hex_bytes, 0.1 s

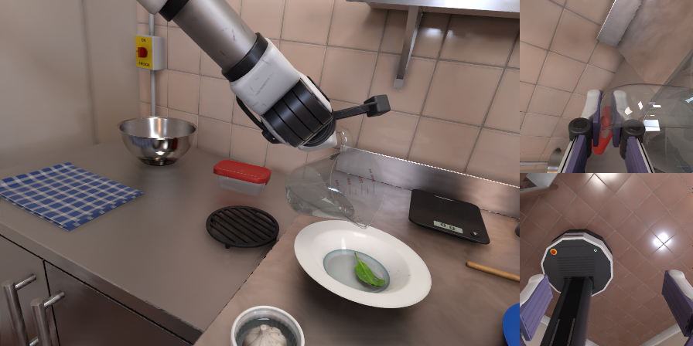R 87 136 -96, 0 100 0, 32 0 -95, 96. L 140 151 562, 41 34 84, 25 85 -47, 8. Camera 377, 4 39 92, 99 -11 0

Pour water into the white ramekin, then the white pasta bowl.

80080080080080080000080E8207DA84080584AFF0
